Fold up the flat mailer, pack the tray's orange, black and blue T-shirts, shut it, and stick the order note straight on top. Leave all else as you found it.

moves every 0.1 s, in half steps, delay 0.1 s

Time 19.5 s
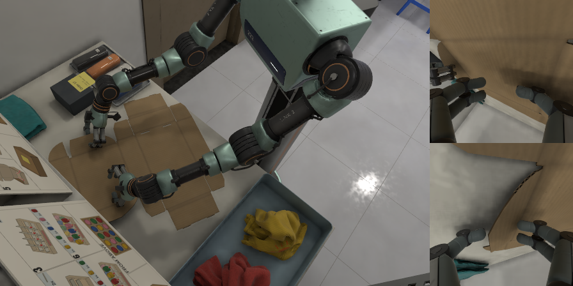C559 R416766402467585458554480418046t500468629i512531631m488531631e503699464 L443763359438572530512547413044t500531629i512469631m488469631e550697369

R513490472497498499500
R513480478492494497500
R512468480487492494500 Lt500503502
R512464482486490492500t500501500
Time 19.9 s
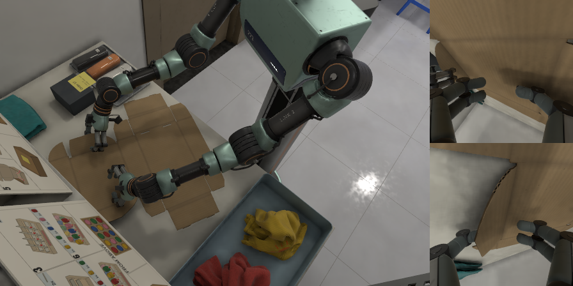C559 R418763398470583454556476420047t500467629i512531631m488531631e504699463 L443763359438572530513547413044t500530629i512469631m488469631e550698369

R514464480486490492500 Lt500504502
R521468477484490493500t500502500
R527474475484490493500t500501501m500499500 Lt500504501
R528486468489492494500t500504499i500497499m500497499
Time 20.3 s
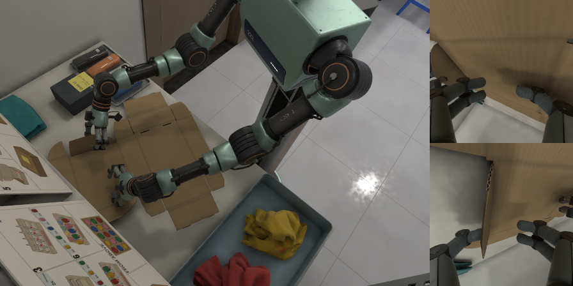C559 R422757393478579443559465427048t500466630i512531631m488531631e504700464 L443763359438573530513547413045t500531629i512469631m488469631e550698370

R525494460492494495500t500509497i500493498m500493498 Lt500505501
R520508458492496495500t500517494i500488496m500489496
R517520461492496497500t500514495i500491497
R513530472492496497500t500510497i500493499m500493499
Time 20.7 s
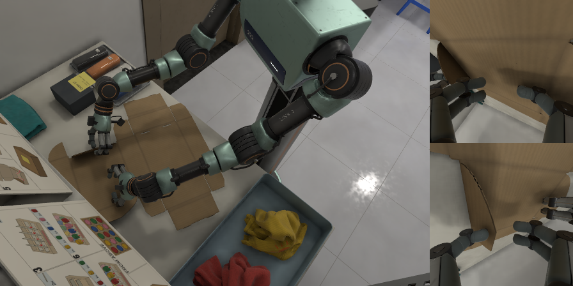C559 R426757386483576437561458433031t500475627i512523628m488523628e504699462 L443763359438573530513547413046t500532629i512469631m488469631e550698370

R509532479492496497500t500504500i500496500m500496500
R505532485495496498500t500503501i500496501m500496501
R503530490497496497500t500504501i500495500m500495500
R502524493497498499500t500505499i500494499m500494499 Lt500504502
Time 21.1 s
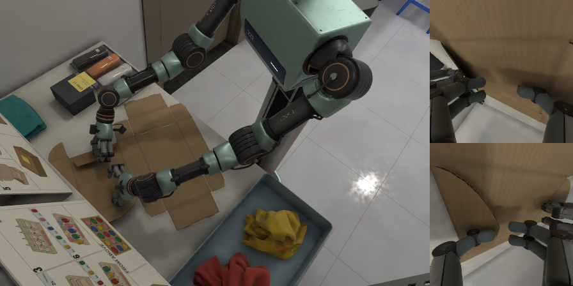C559 R428764381487573433562453437016t500483626i512517628m488517628e500696459 L443763359438572530513547413046t500532629i512469631m488469631e550697370

R504516494t500506499i500493499m500493499 L506504500502500499500
R507514495t500506499i500493499m500493499 L512480491494496496500
R507516495t500506500i500494499m500494499 L515454477488492492500t500502501
Rt500492507i500505504m500505504 L515452456484488491500t500499500
